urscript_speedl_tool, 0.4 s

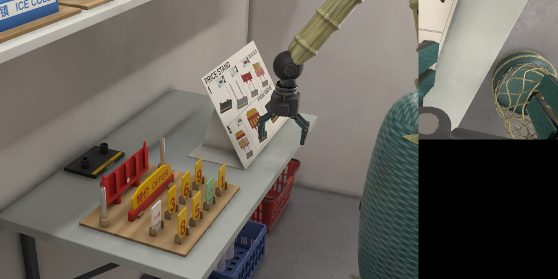R 235 789 1591, 0 100 -2, 97 0 -25, 112. Base. Camera 866, 1 45 89, 100 -2 0

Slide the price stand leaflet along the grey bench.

speedl(in_tool([0.193, 0.030, 0.107, 0.02, 0.00, 0.37]), a=5)
rq_move(0)
set_base([0.000, 0.000, 0.000])
